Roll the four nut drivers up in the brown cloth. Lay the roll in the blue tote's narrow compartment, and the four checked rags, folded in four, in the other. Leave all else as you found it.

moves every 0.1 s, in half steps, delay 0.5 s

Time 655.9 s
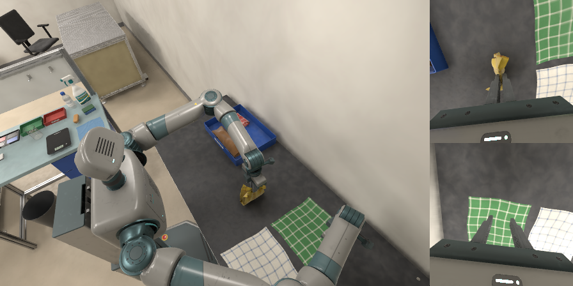C549 R586758320500600500414500449050e523679263 L515756385500600500547500412007e472666455

L500438540
L498436547500498500500e476462532
L499442557e471468539
L499452568e467472543
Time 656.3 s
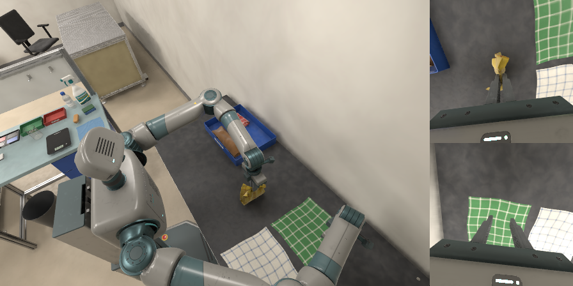C549 R586758320500600500414500449050e523679263 L515753387500600501548500412007e471664456

L500464583500498500500
L502474596
L503478603
L503482606500498500500
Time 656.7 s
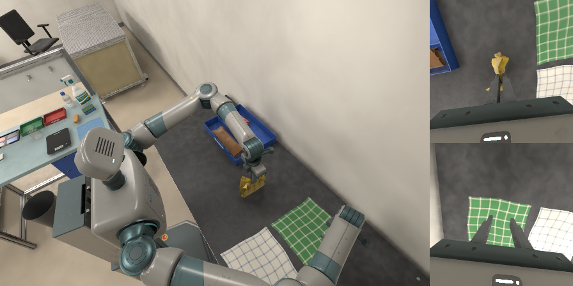C549 R586758320500600500414500449050e523679263 L515742394501600500549500413007e467658462

L502486608
L502488608e456504549
L502490608500498500500e458502543
L503490606e459502541
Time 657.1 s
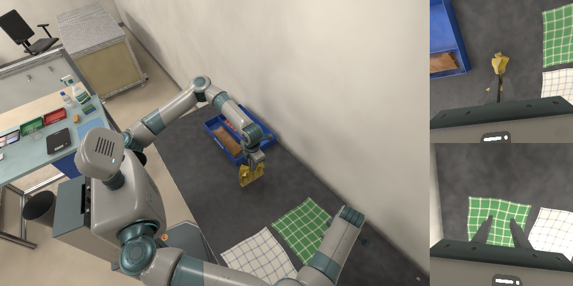C549 R586758320500600500414500449050e523679263 L516737409501600500550500413007e459656472

L502492608e457502539
L500494606
L500494606
L500496606
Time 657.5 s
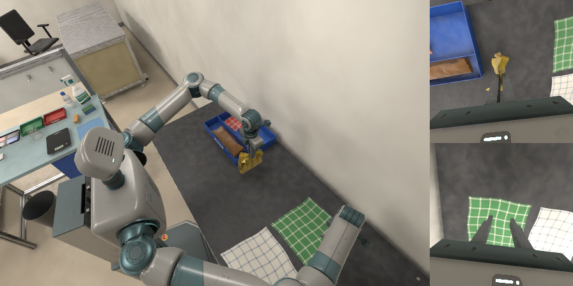C549 R586758320500600500414500449050e523679263 L516735427500600500550500414007e450656481

L499498602
L497498598
L496500593
L496500593e477508517
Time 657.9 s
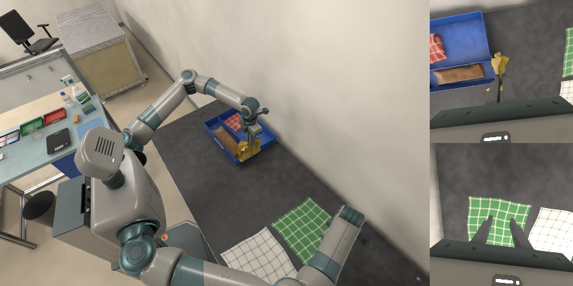C549 R586758320500600500414500449050e523679263 L517734446500600500551499414007e442656488

L496502593e480506514
L496502593e481508513
L495504592e487510510
L493506593
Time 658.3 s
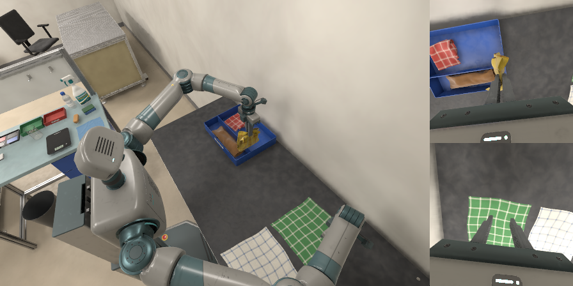C549 R586758321500600500414500449050e523679263 L517734463500600500551499414007e436658493

L493506593
L492506592
L492508589
L492512586
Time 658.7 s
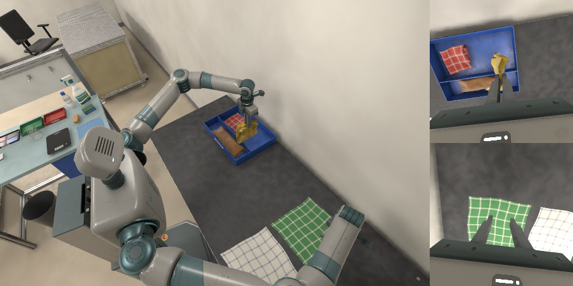C549 R586758321500600500414500449050e523679263 L516735479500600499551499414007e432659496

L492520572
L494528554
L495534538e510516496
L495540530
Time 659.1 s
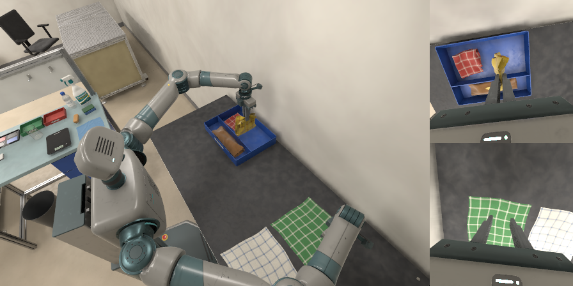C549 R586758321500600500414500449050e523679263 L515737495500600499551499414007e429662497

L495542524
L496542518
L497534514
L496524510
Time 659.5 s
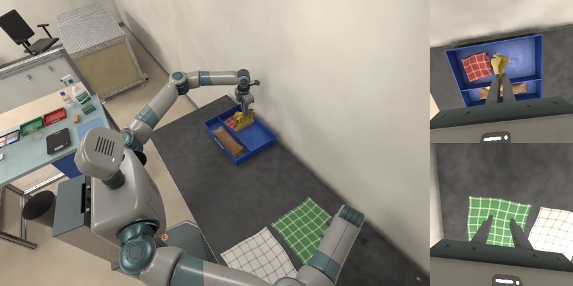C549 R586758321500600500414500449050e523679263 L514741506500600499551499414007e429665498

L497512506
hold
hold
hold
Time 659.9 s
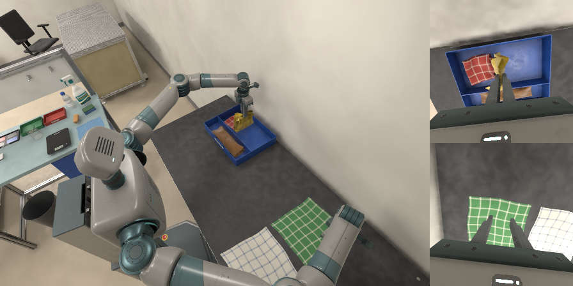C549 R586758321500600500414500449050e523679263 L514749510500600500551500414007e429668498

hold
hold
hold
L499496496
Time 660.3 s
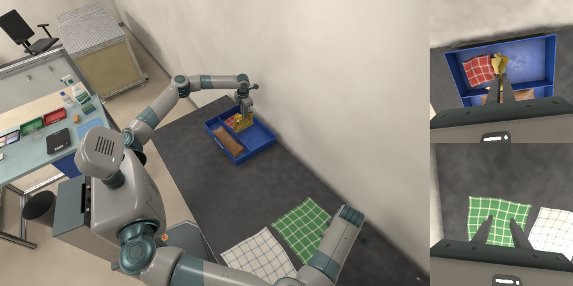C549 R586758321500600500414500449050e523679263 L514751511500600500551500414007e429669498

hold
hold
hold
hold
hold
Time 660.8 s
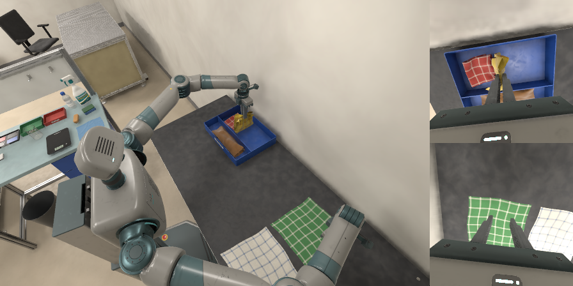C549 R586758321500600500414500449050e523679263 L514751511500600500551500414007e429669498

hold
hold
hold
hold
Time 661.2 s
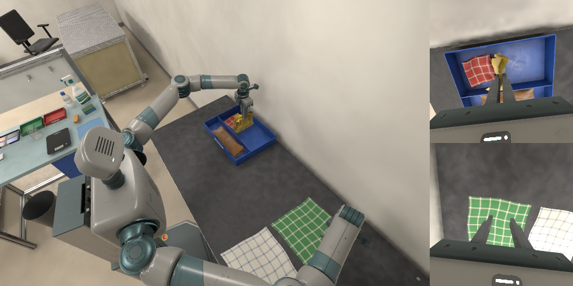C549 R586758321500600500414500449050e523679263 L514750510500600500551500414007e429669498

hold
L499504499
L499510499
L501518496501500501500
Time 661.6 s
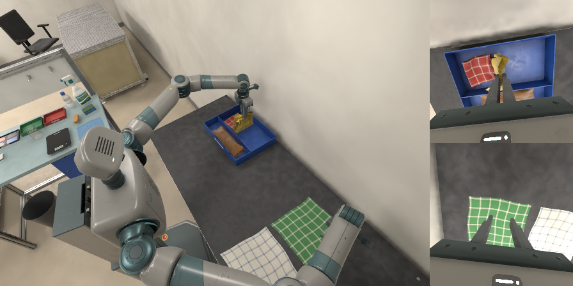C549 R586758321500600500414500449050e523679263 L514750510500600500551500414007e429669498

L504522496504500501500
L506526492506500503500
L507524487508500503500
L510520482510500504500
L513516473511500506500
L515512469511500506500
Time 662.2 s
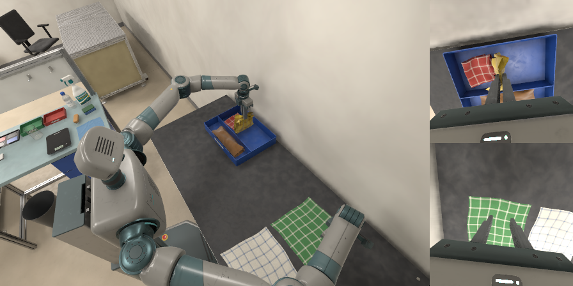C549 R586758321500600500414500449050e523679263 L514753510500600501551501414007e431671497

L516510468513500507500
L515508469513500507500e546500467
L515508469513500507500e547500465
L515510469513500507500e546504464
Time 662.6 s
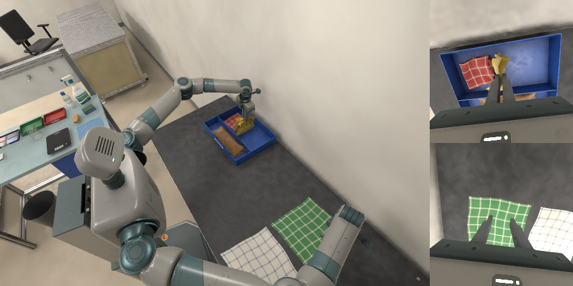C549 R586758321500600500414500449050e523679263 L516757508498600505551506414007e434672495

L515516469513500507500e549510461
L514520472514500509500
L513522473515500507500
L512524475515500507500
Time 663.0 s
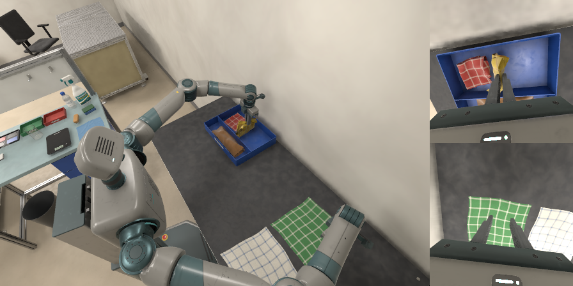C549 R586758321500600500414500449050e523678263 L519759503493599512550514415007e441672491

L510524476514500506500
L510526476513500507500
L510526476513500507500
L509526480513500507500
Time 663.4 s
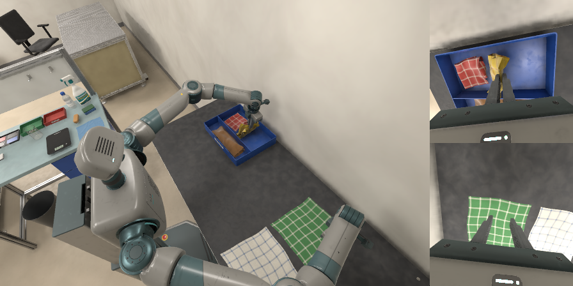C549 R586758321500600500414500449050e523679263 L522762498488597520549523416007e448673485

L507526482511500506500
L506524483511500506500
L504524484511500506500
L506526486511500506500
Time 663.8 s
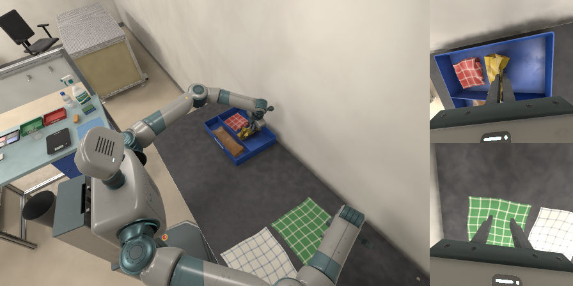C549 R586758321500600500414500449050e523679263 L524767494484595528548532418007e454676479

L506526486510500504500
L504524487508500503500
L503520489507500504500
L501516493506500503500
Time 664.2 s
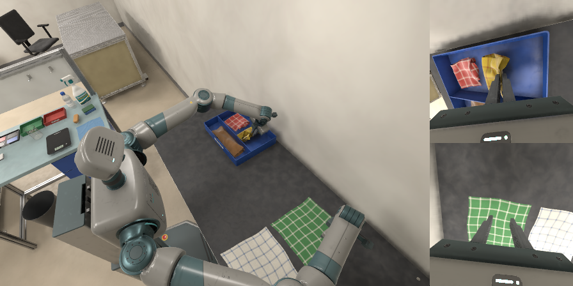C549 R586758320500600500414500449050e523679263 L526772491480592534547539421007e460680473

L501510493
hold
hold
hold
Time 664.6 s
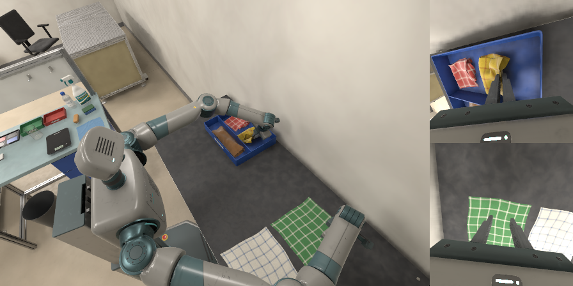C549 R586758320500600500414500449050e523679263 L528776489478589539546545423007e463684468

hold
hold
hold
L496500501
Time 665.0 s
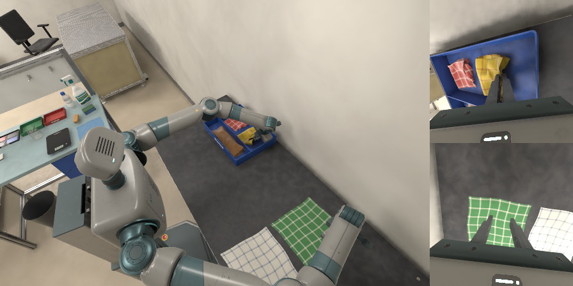C549 R586758320500600500414500449050e523679263 L528778488476588541545547424007e465685466

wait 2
L497496500500500500508
L499496499500500500515
L499494496499500499500
L499494496497500497503
L500496494493500496500
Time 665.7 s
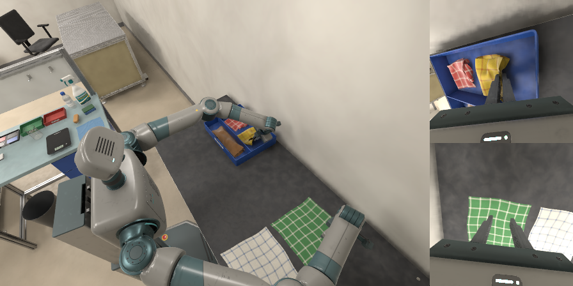C549 R586758320500600500414500449050e523679263 L528779488477588541545547424007e465686466

L500496494492500494500
L501498493490500496500e501498499
L502498490490500496500
L507498485487500493500
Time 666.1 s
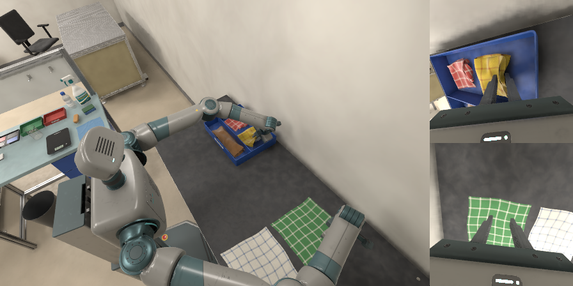C549 R586758320500600500414500449050e523679263 L528778487477589540545546424025e465685466

L509498480483500488500
L510498476479500487500
L510498476476500487497
L512496475475500486500
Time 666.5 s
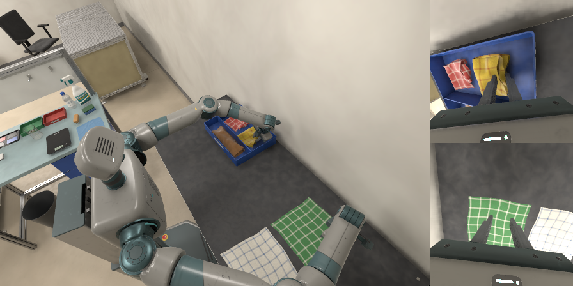C549 R586758321500600500414500449050e523679263 L529778486479591535546541421025e463684468

L512492475473500484500
R497498500 L509480480475500486500
L504468484479500487500
L500456492483500491500
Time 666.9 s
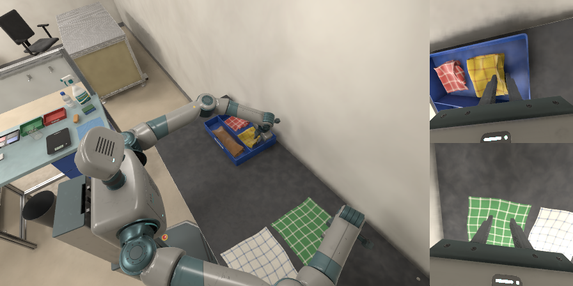C549 R586758320500600500414500449050e523679263 L531778482486596525549529418022e461683472

L496450493489500494500
L494446494490500496500
L493444490493502496507e489472514
L496442479493506496500e494468508
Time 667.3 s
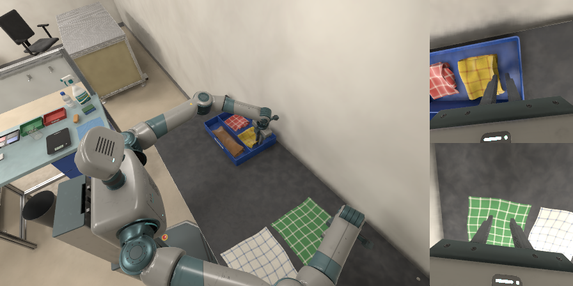C549 R586758321500600500414500449050e523679263 L533776479494599511550513415022e456683477

L498442463493512496504
L501446449493518499500
L502454442494522497500
L502466445496522499500
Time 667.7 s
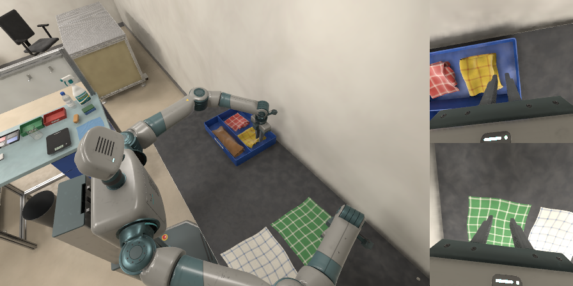C549 R586758320500600500414500449050e523679263 L533767478498600505551505414029e452678482

L502476456497518500500
L499488473
L499494487500504500503
hold
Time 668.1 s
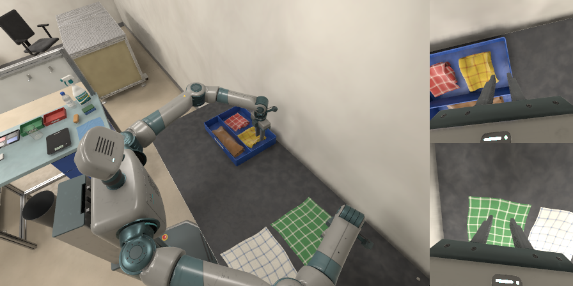C549 R586758321500600500414500449050e523679263 L533758470500600501543501410033e451673483

hold
hold
hold
hold
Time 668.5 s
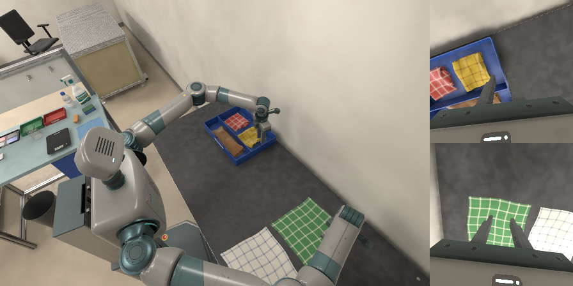C549 R586758320500600500414500449050e523679263 L534755465500600500535500406036e451672482

R489498494 L492498480500508500500
R476498487 L486498457500516500500
R461498477 L478498423500528500500
R449498468 L474498399500536500503
R442500464 L470500384500542500500
R441500463e479496447 L467502378499544501500e524492473
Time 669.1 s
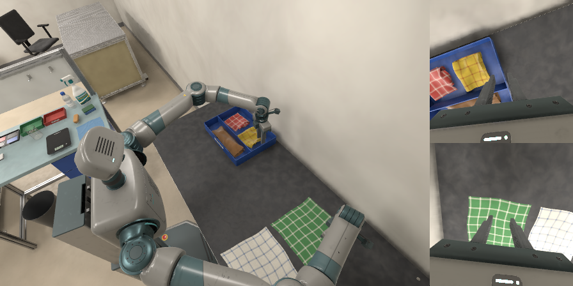C549 R586758320500600500414500449050e523679263 L534755465500600501535500406036e451672482

R441502465 L466502379499542501500
R442502467500502500500 L467502378499542501503
R442504467 L469502379500540500500
R442504467 L467504378500540500500
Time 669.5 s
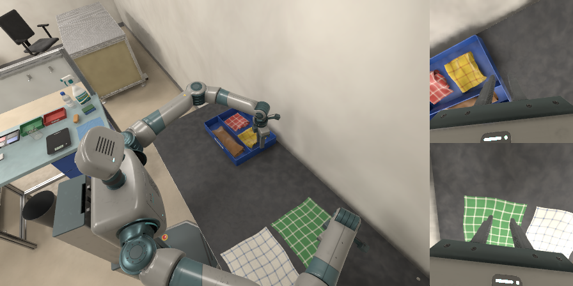C549 R580758317500600500414500449050e520679254 L531756452501600501519501402039e453671481

R442504467 L469504379500540500500e540502450
R442504467500502503500e475500457 L467504378497540500503e540502450
R442504467e475498460 L469506379497538500500e545504440
R444502468e475492463 L467506381499536501500
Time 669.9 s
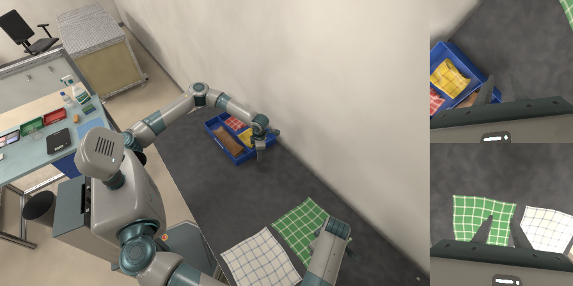C549 R570759310501600500414501450050e515678243 L526756430500600501494501400042e457670476

R442506470 L467510381500534500500
R444506471500502500500 L469508379500534500500
R447506471 L469510379500534500500
R448506473 L470510381499536501503
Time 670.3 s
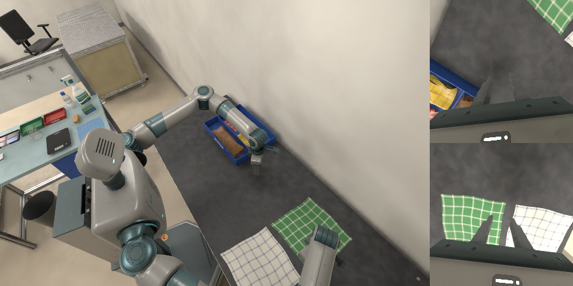C549 R561760304501600500413501450050e510678235 L522757409501600501470501405045e464670468

R448508475500502500500 L470512381500536500500
R448510475 L472514379499536499500
R449512474 L472516379499534499500
R449514474500502503500 L470518381497534500500e531518406
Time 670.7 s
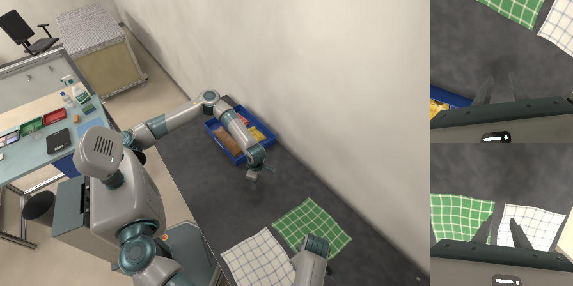C549 R551761299500600500413500451050e505678227 L517759388500600501451501413045e472671455

R448516473e472504471 L470522381500532500500e529520399
R447520474499502501500e473504473 L472526382500532500503e524524396
R447522474500502500500e471498473 L470530384500530500500e520528394
R447530474500502500500 L470536389499526499500e514532394
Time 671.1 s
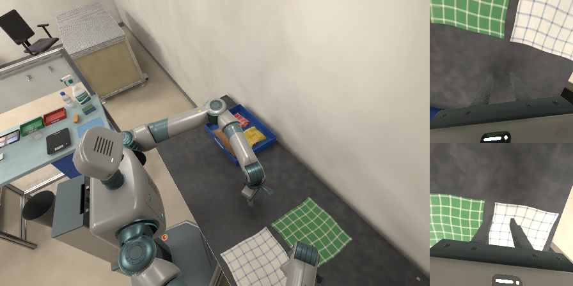C549 R543763294501600500412501452050e500679221 L513761367500600501434501425048e479674440

R452534477 L473540404499522499500
R461538480 L475542421499516499500
R468542487 L481546440499512499500
R473546490 L485548453499508499500
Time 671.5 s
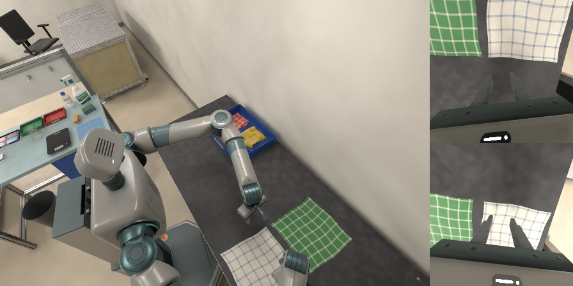C549 R535766289500600500412500453050e495680215 L508766347500600501420500440051e483678422

R477542491 L489542466499506499500
R483534494 L490532476
R489518497 L493518487500502500500
hold
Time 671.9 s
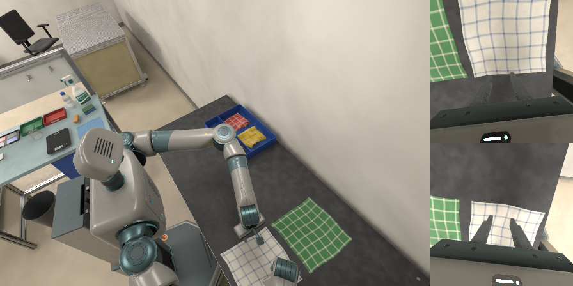C549 R527773285500600500411500454050e490681212 L504773330500600501413500450051e484683408

hold
hold
hold
hold
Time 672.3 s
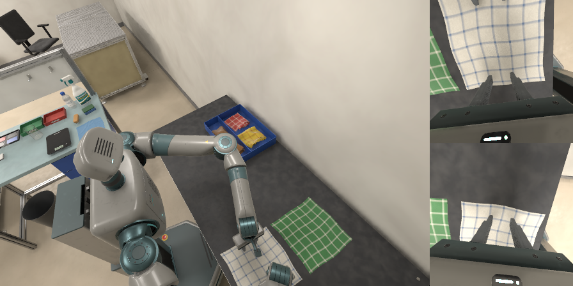C549 R524780283500600500411500454050e489683211 L503780324500600500412500453051e484688403

hold
L500498503
hold
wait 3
R497506500 L496504501
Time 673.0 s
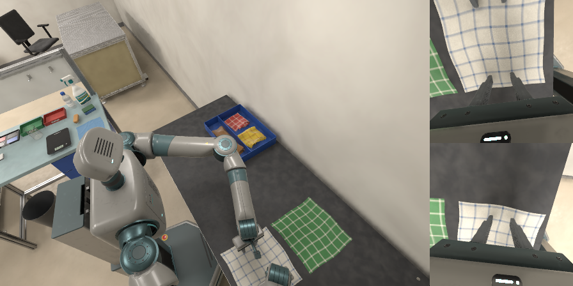C549 R523780283500600500411500454050e489683211 L503781324500600501412500453051e484688403

R497514500 L496512501
R496520501 L496520501
R499520501 L499520501
L499514501
R499506501
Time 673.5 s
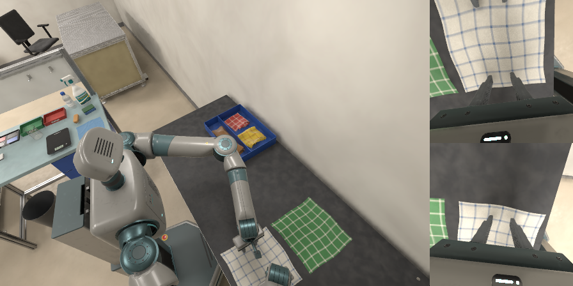C549 R523781283500600500411500454050e489684211 L503781324500600501412500453051e484689403

hold
L497500500499500499497
hold
hold
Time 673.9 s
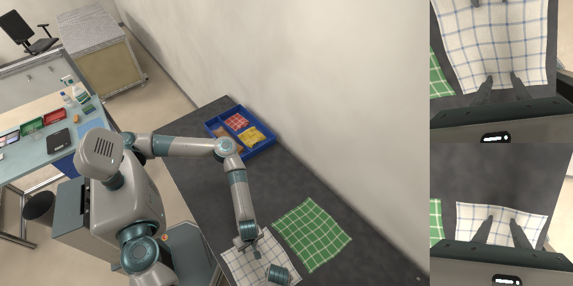C549 R523784283500600500411500454050e490685212 L503784324500600501412500453051e483691403

hold
hold
R497500500
R497502500 L499502501500500500503
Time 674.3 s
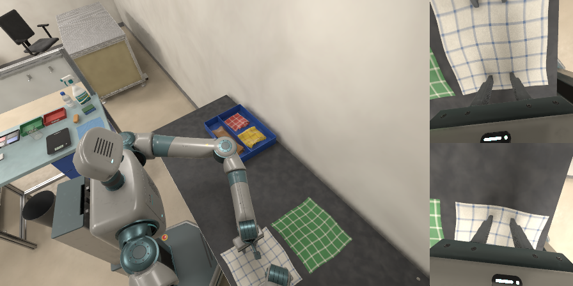C549 R523784283500600500411500454050e490685212 L503784324500600500412500453048e483691403

hold
L497502500500500500497
hold
L499504501
hold
L499502501
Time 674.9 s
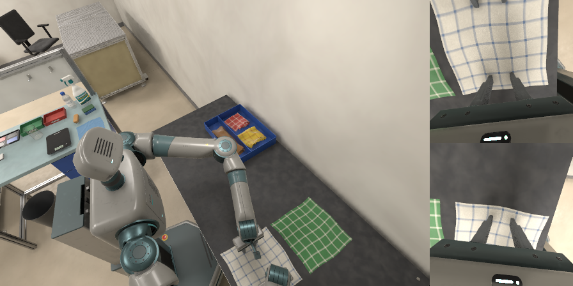C549 R523784283500600500411500454050e490685212 L503784324500600500411500453051e483691403

hold
R496504501500500500495 L499502501500500500497
hold
R499502501
hold
R499502501500500500495 L499504501500500500494
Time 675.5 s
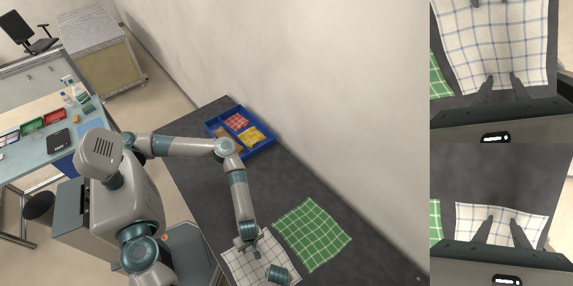C549 R523784283500600500411500454050e490685212 L503785324500600500411500453048e483691403

hold
L499502501
hold
R499502501500500500494 L499502501499500499494
hold
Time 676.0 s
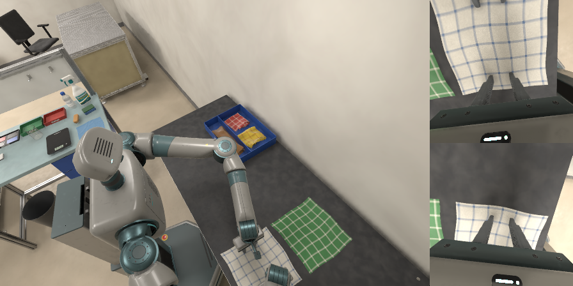C549 R523784283500600500411500454040e490685212 L503784324500600500411500453040e483691403

hold
hold
R497502500501500499495 L497504503500500500495
hold
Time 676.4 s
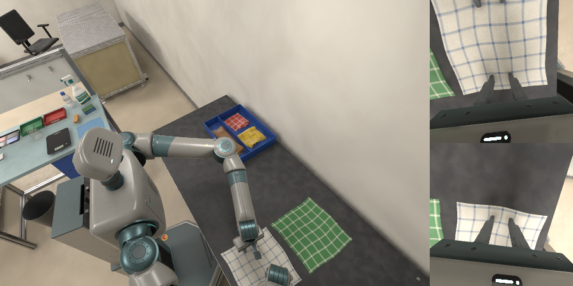C549 R523784283500600500411500454035e490685212 L503785324500600500411500453034e483691403

hold
L497502503
R499504501500500500495 L497502503500500500495
hold
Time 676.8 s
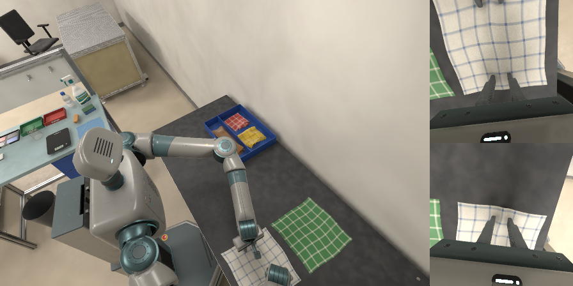C549 R523784283500600500411500454030e490685212 L503785324500600500411500453030e483691403

R499502501 L499504501
hold
R499502501500500500494 L499504501500500500494
hold
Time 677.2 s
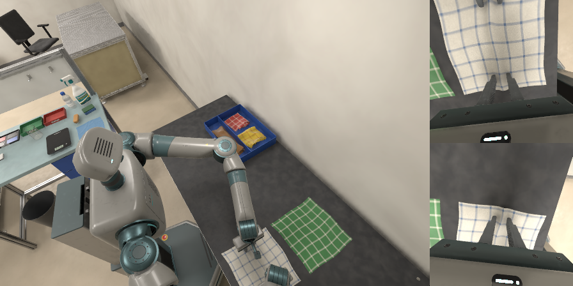C549 R523784283500600500411500454026e490685212 L503784324500600500411500453025e483691403

L497502503
hold
R499502501501500499495 L499502501501500499495
hold
L499504501
